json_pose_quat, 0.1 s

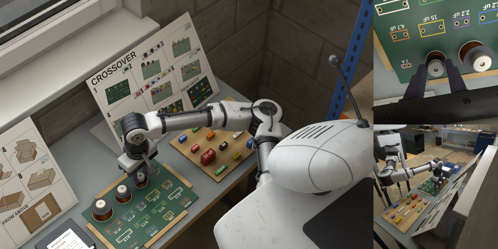R 680 87 812, 0 0 -100, -15 99 0, 33. Base. Camera -130 546 2180, 50 -39 -77, -61 -79 0
{"arm": {"position": [0.680, 0.087, 0.812], "rotation": [0.001, 0.075, -0.997, 0.001], "gripper": 0.033}, "base": [0.000, 0.000, 0.000]}

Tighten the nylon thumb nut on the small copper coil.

{"arm": {"rotation": [0.000, 0.318, -0.948, 0.001]}}
